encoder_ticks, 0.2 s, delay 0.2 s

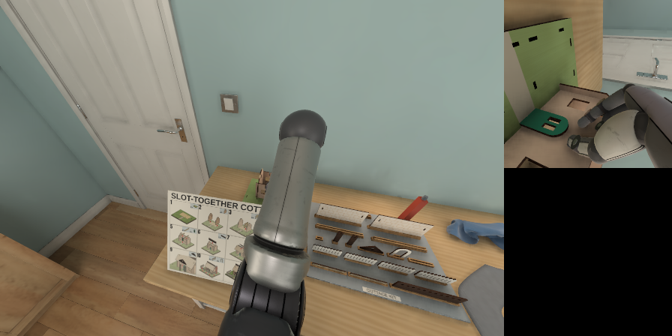R joints 3 128 80 110 110 -47 148, 116 -612 95, -2 -63 -78, 100 -1 -2, 5, tips 12 26 104, 13 52 105, 5 37 62, -8 34 55. Torso joints 793. Base. Head -75 40. Camera 72 -86 676, 20 -74 -64, -96 -27 0
2087,3499,2959,3305,3304,1518,3736,5,12,26,104,13,52,105,5,37,62,-8,34,55,793,0,0,2048,1200,2503

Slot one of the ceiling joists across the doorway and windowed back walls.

2064,3591,2963,3343,3246,1523,3812,5,12,26,104,12,52,106,5,36,62,-8,34,55,793,0,0,2048,1201,2503
